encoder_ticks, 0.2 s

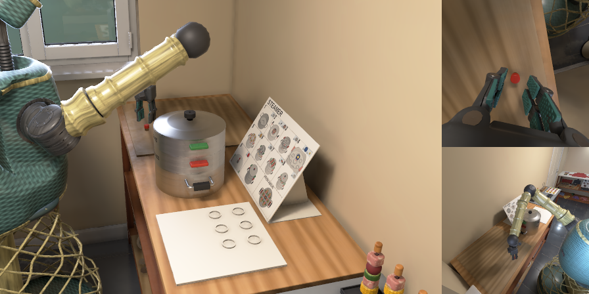R joints 123 24 57 116 -68 -62 53, 618 12 73, 0 0 -100, -41 91 0, 42. Torso joints 578. Base. Camera -609 -1531 927, 66 60 -45, 68 -73 3
3445,2318,2697,3362,1273,1339,2653,42,578,0,0,2048

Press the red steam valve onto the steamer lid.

3440,2316,2689,3362,1266,1348,2654,42,578,0,0,2048
